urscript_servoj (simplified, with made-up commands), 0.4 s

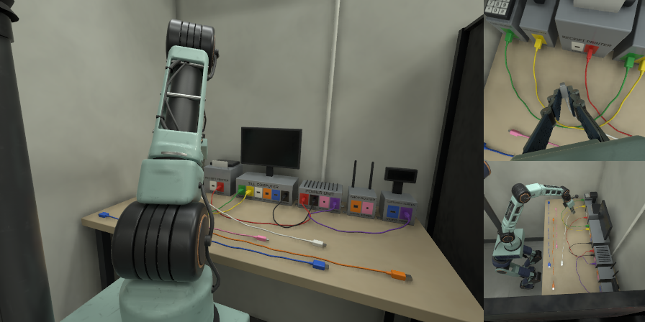R joints -20 28 13 91 -10 41 8, 570 302 95, 31 17 -94, 48 -88 0, 17. Torso joints 264. Base. Camera -218 -215 363, 91 37 -19, 38 -92 2
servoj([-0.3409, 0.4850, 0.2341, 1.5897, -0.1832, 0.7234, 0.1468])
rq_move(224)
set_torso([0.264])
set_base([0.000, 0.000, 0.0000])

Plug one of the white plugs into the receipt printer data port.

servoj([-0.5080, 0.6505, 0.0450, 1.3406, -0.2500, 0.8367, 0.5890])
rq_move(255)
